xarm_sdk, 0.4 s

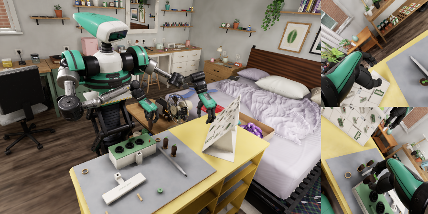R 379 92 1004, 1 -1 -100, 87 49 1, 23, tips 15 26 124, 24 65 126, 6 65 125, -10 41 57, -22 41 52. L 604 276 1074, -1 0 -100, -100 1 1, 49, tips 15 -15 124, 24 -78 125, 6 -79 125, -10 -40 66, -21 -39 60. Base. Camera 1116 -424 1583, -69 54 -48, 59 80 6
right.set_servo_cartesian([379.5, 92.1, 1003.8, 179.5, 0.7, 119.5])
right.set_gripper_position(207)
right.move_thumb(15.2, 26.4, 124.1)
right.move_index(24.0, 64.7, 125.6)
right.move_middle(5.9, 64.7, 125.1)
right.move_ring(-10.2, 41.5, 56.9)
right.move_little(-21.5, 40.8, 51.6)
left.set_servo_cartesian([604.1, 275.9, 1074.1, 179.6, 0.2, -90.5])
left.set_gripper_position(429)
left.move_thumb(14.8, -15.0, 124.2)
left.move_index(23.8, -78.4, 125.5)
left.move_middle(6.3, -78.7, 125.4)
left.move_ring(-9.7, -39.9, 66.2)
left.move_little(-21.5, -39.2, 59.6)
base.move(0.0, 0.0, 0.0)

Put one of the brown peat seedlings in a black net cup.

right.set_servo_cartesian([394.4, -9.6, 1002.3, 179.9, 0.8, 119.6])
right.set_gripper_position(75)
right.move_thumb(16.3, 39.0, 121.1)
right.move_index(23.1, 58.8, 124.2)
right.move_middle(5.7, 58.9, 122.8)
right.move_ring(-10.5, 41.7, 56.7)
right.move_little(-21.3, 41.2, 51.0)
left.set_servo_cartesian([604.1, 275.6, 1074.2, 179.6, 0.2, -90.5])
left.set_gripper_position(433)
left.move_thumb(14.9, -14.5, 124.2)
left.move_little(-21.4, -39.0, 58.9)
base.move(0.0, 0.1, 0.0)
